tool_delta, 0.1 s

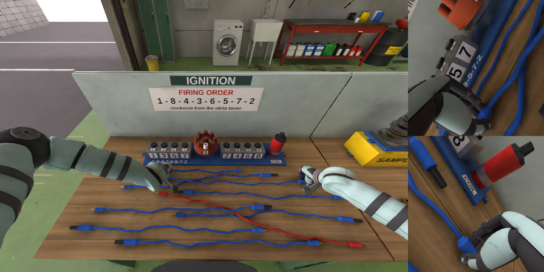R 430 595 326, 20 98 1, -2 0 100, 15, tips 13 24 105, 18 52 105, 3 52 106. L -166 597 348, -19 98 4, -18 1 -98, 13, tips 12 -23 105, 18 -48 106, 4 -48 106. Base. Head 0 38. Camera 611, 0 70 71, 100 0 0

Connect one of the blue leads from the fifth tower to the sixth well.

R499501497500502502486t502517495i500491497m500495498 L499501497499502500487t500491498i500508497m500501499 B500500500
